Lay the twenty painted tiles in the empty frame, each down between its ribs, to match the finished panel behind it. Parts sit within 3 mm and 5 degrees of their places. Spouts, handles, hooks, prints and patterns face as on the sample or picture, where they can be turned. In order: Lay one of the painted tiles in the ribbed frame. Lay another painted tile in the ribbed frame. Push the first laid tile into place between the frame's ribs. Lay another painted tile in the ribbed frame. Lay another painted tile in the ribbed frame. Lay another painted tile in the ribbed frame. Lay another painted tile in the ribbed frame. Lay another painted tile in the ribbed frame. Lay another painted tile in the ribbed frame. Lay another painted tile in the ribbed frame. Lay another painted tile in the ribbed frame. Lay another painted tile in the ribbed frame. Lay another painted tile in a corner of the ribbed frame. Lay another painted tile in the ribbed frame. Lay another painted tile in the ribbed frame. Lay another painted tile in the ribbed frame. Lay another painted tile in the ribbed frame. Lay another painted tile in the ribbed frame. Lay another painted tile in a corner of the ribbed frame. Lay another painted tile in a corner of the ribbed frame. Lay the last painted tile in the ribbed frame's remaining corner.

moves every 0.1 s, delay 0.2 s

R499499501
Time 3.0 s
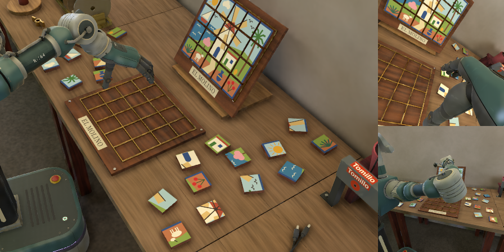C545 R460697489500600500593500536096t515488623i521606624m504606625r487607622l472604602e383654418

hold
Ri501500500r500489501l500498501
Ri502500500m501500500r500458494l502476507
Ri502500500m502500500r502437467l506446496
Rm502500500r503449447l507439468
Rr502477457l505461455
Rl501488464
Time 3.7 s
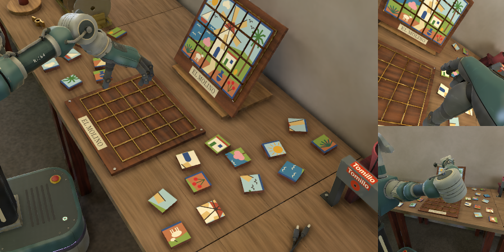C545 R460697489500600500593500536096t515488623i523605624m505606625r488550603l476563606e383654418

Rr500500496l500500486
Rr500500498l501500497
R499500501r500500498l501500498
Rr500500498
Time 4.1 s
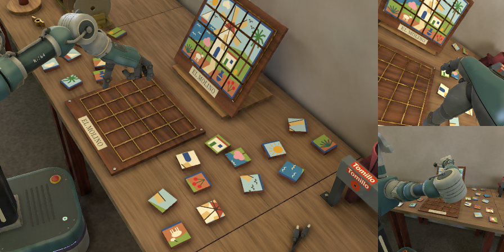C545 R460697489500600500593500536096t515488623i523606624m506606625r490540570l479538563e383654418

Rr500500498e499497499
Rr500500498l500501499e499493499
Re499491499
Rr500500498l500501499e499490499
R499501501r500501499e499488499
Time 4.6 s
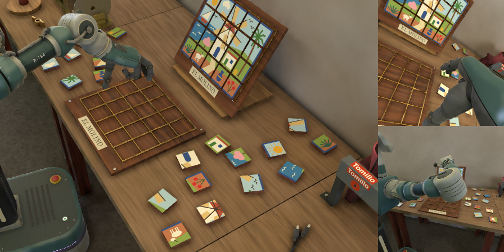C545 R461697489500600500593500536096t515488623i523606624m506606625r490540568l479538561e383652418

Re499486499
Re500484499
Re500483499
Re501481500
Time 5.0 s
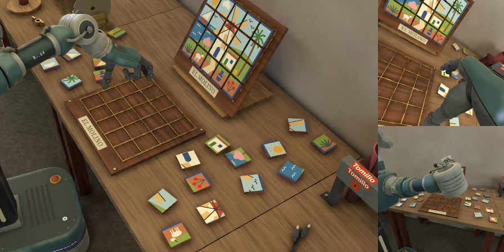C545 R460697489500600500593500536096t515488623i523606624m506606625r490540566l479539560e383647417

R499500502e502480500
Re502479500
Re503480500
R499500501e503481500
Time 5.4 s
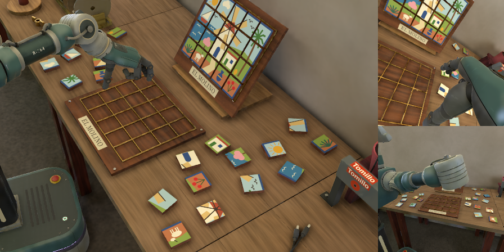C545 R460697489500600500593500537096t515488623i523606624m506606625r490540566l479539560e384639417

Re504482500
Re504482500
R500499501e505483500
Re505484500
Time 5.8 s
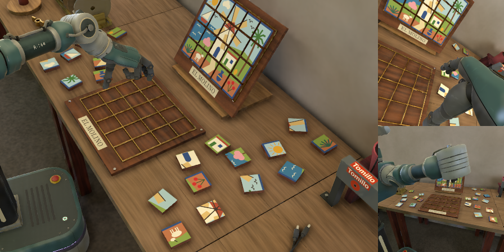C545 R460697489500600500593500537096t515488623i523606624m506606625r490540566l479539560e386632417

Re505485500
Re505486499
Re505485499
Re506485500
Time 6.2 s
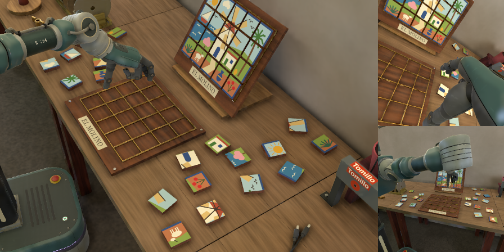C545 R461697489500600500593500537096t515488623i523606624m506606625r490540566l479539560e389627417

Re506486500
R499499501e504489500
Re503491500
Re502493500
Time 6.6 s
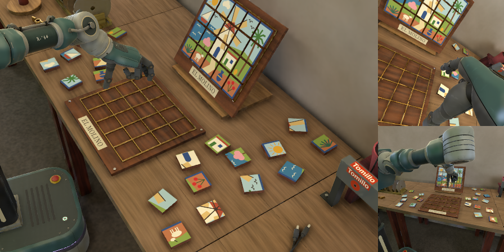C545 R460697489500600500593500537096t515488623i523606624m506606625r490540566l479539560e391622417

Re501494500
Re500495500
hold
hold
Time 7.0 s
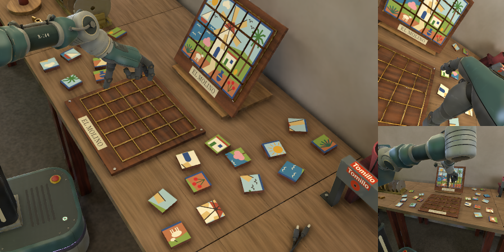C545 R461697489500600500593500537096t515488623i523606624m506606625r490540566l479539560e392620417

hold
R502504493500505499500t500503501i500494501m500497500
R506511483500511499500t500508501i500492501m500492500
R512522469500518500500t500510501i501493501m500490500
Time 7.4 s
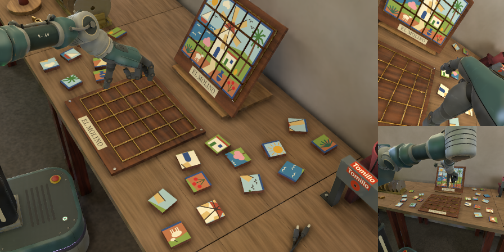C545 R461698488500600500594500535096t515488623i523604625m506606625r490540566l479539560e392620417

R517529459500524500500t500505500i501496500m500495500
R520535452500528500500t500501500i500499500m500499500
R521536450500530499500t500508501i500494500m500496500r500500498l500500499
R521537449500530499500t500502500i500499500m500498500r500500499
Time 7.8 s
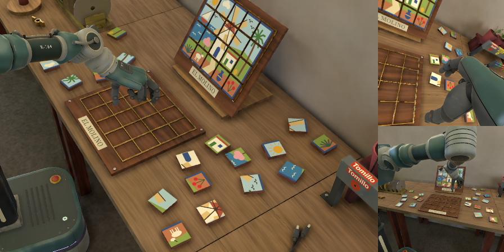C545 R467709473500600500600500506085t515496624i524596625m506598625r490540566l479539560e393622417

R521537449500530500500
R521537449500530500500r500500501
R520537449500530500500l501500501
R519537451499529500500t500499500
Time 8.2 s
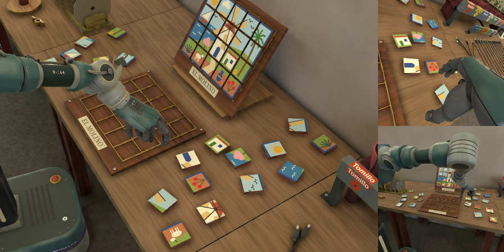C545 R476724452500600501594500465081t515499624i524595626m506595625r490540566l478539559e396631417

R518537456499527500500
R514532467499521499500
R509526478500514499500
R503514489500507500500
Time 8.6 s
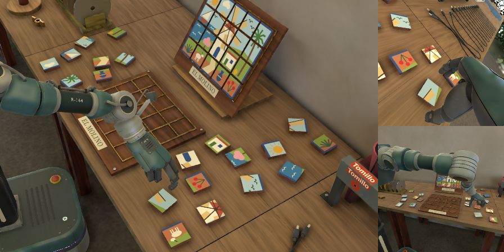C545 R483739434500600500575500434082t515498624i524595626m506595625r490540566l479539560e401644419

hold
hold
hold
hold
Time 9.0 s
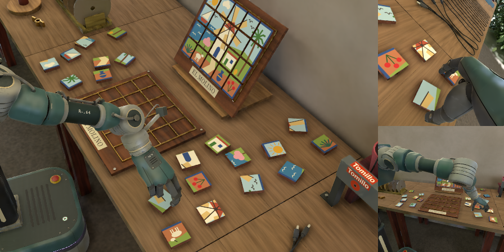C545 R484742431500600500571500430082t515498624i524595626m506595625r490540566l479539560e402647420

hold
hold
R498498501
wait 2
R499499501
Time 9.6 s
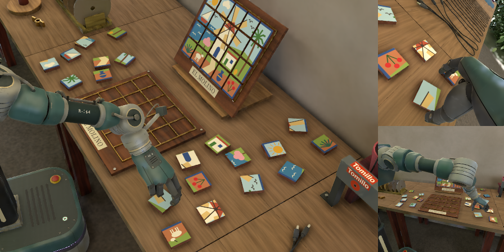C545 R484742431500600500571500430082t515498624i524595626m506595625r490540566l479539560e402647420

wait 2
R498504501
R497510502500499499500
R496517502
R497518501500499500500
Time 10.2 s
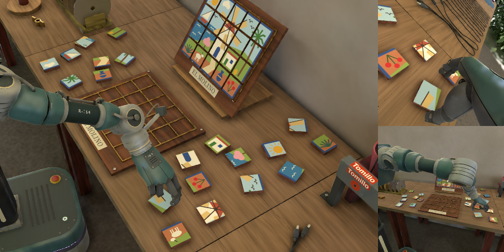C545 R484744432500600500572500430082t515498624i524595626m506595625r490540566l479539560e403648421

R498515501
R499510501
R498506501
R498504501
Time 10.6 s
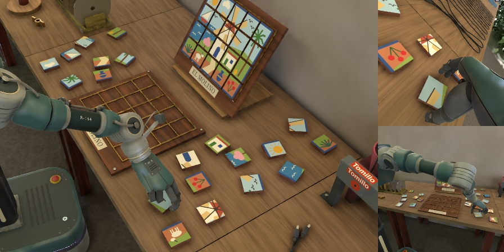C545 R483750432500600500572500431082t515498624i524595626m506595625r490540566l479539560e403652422

hold
R499500500
hold
hold
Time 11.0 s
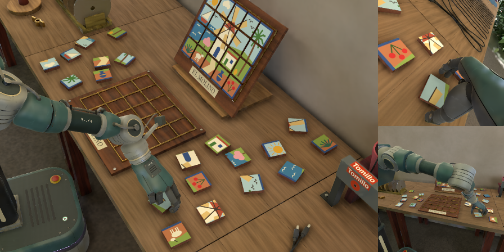C545 R483752432500600500572500431082t515498624i524595625m506595625r490540566l479539560e404653422

hold
R499497501t500506500i500495500m500494500
R499495501t500512500i500489500m500489500
Rt500512500i500489500m500488500
Rt500512500i500489500m500488500
Rt500502500i500499500m500499500
Rt500506500i500497500m500497500r500500498l500500499
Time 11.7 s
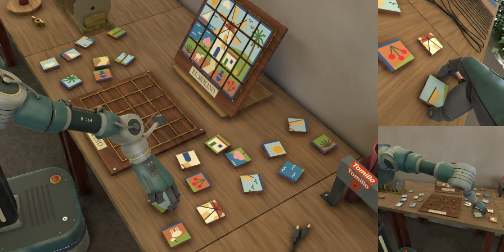C545 R483751432500600500572500431060t515509624i524584626m506584625r490540566l479539560e403652422

Rt500502500i500496500m500496500r500500499
Rt500504500
Rt500501500i500499500m500499500r500500501
R498498500t500507499i500497499m500497499r500500499
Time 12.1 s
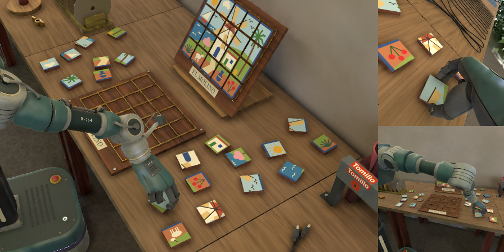C545 R483751432500600500572500431049t515515624i524579626m506579625r490540565l479539559e403652422

R498490500t499500500i500499500m500499500r500500501l500500501
R498480502t500504500i500496500m500496500r500500499l500500499
R497472512499501500500t500499500i500500501m500501500r500500501l500500501
R496471524500502500500
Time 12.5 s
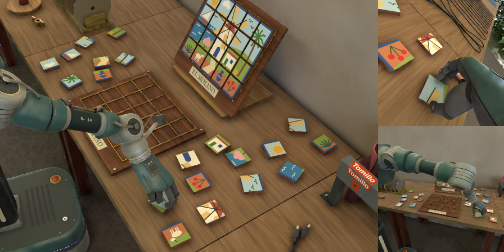C545 R483749432500600500572500431043t515518624i524577625m506576625r490540566l479539559e403650421

R494477541500504500500i500501500
R491485554500505500500t500499500
R490494565500506500500e516526515
R490498569500507500500
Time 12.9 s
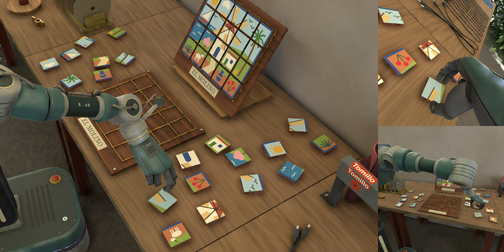C545 R482739443500600500569500428044t515518624i524576626m506577625r490540566l479539560e404650422

R490500570500507500500
R489500569500507501500
R489500568500506501500
R490500568500506500500
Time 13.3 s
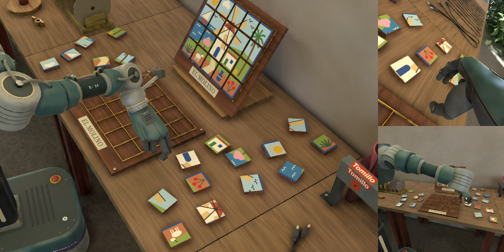C545 R479738470501600500562499422044t515518624i524576626m506577625r490540566l479539560e412665432

R490503566500506500500e522534545
R491505560500506500500e520529545
R493508545500505500500
R494510530500503500500
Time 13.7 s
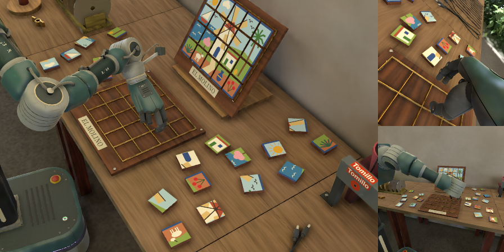C545 R475739497501600500555500417044t515518624i524576626m506577625r490540566l479539560e421679449

R496507515
hold
hold
hold
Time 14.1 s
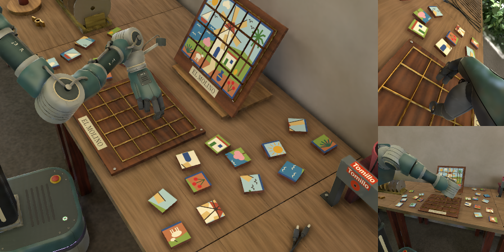C545 R474742508501600500552499415044t515518624i524576626m506577625r490540566l479539560e423684456

hold
R501493490t500497500i500503499m500502500
R502488478500498500500t500491500i500509499m500508500
R504488459500496500500t500486500i500514500m500513500
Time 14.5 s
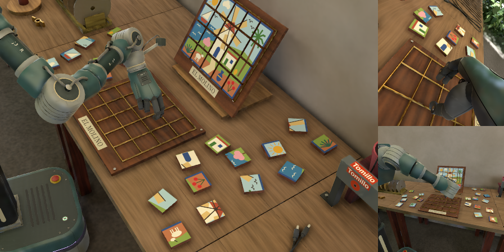C545 R474741507501600500552500415045t515517624i524577625m506577625r490540566l479539560e423683455

R505494447500495500500t500488500i500512500m500512500
R507497437500494500500e481465454
R508498435500494500500i500502500e480461457
R508498434500494500500e478460461
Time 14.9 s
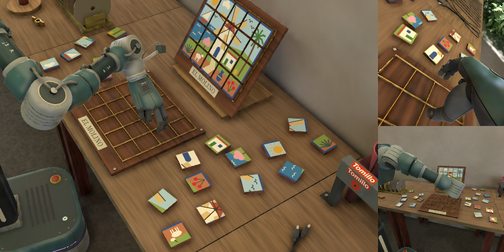C545 R477738487500600500558500418072t515503624i524591625m506591625r490540566l479539560e417673440

R508499435500494500500e478461467
R508499434500493499500
R508500435500494499500
R507503437500494499500
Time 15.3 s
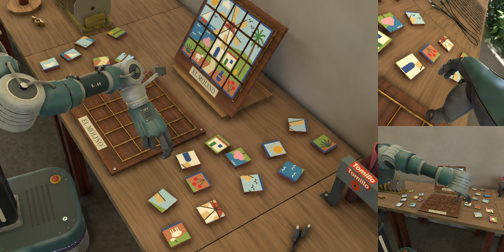C545 R480738460500600500565500424074t515502624i524591625m506591625r490540566l479539560e408657426

R507506443500495500500
R505511456500496500500
R503514471500497499500
R500511487
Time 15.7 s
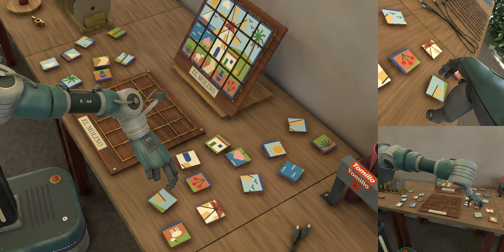C545 R483741437500600500570500429074t515502624i524591625m506591625r490540566l479539560e403648421

hold
hold
hold
hold
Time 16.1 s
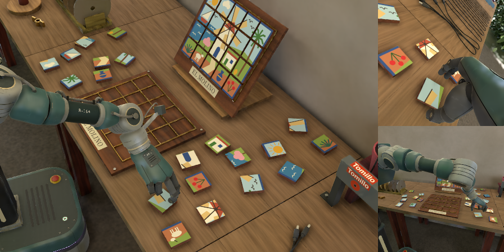C545 R483743434501600500571500430074t515502624i524591625m506591625r490540566l479539560e403648421

R499511500499499500500
R500521500499498500500
R499523501
R500515501
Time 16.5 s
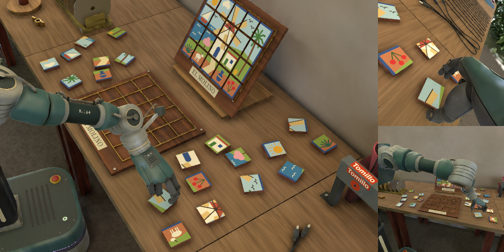C545 R483748433500600500572500431074t515502624i524591625m506591625r490540566l479539560e403651422

hold
R498502501
hold
hold
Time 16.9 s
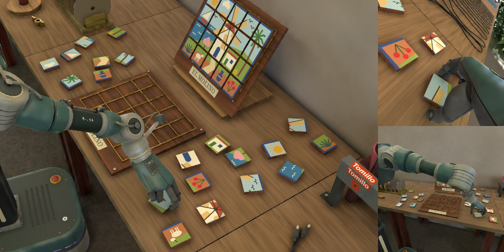C545 R483752434500600499573499431074t515502624i524591625m506591625r490540566l479539560e404654423

hold
R499501500
R499502500
hold
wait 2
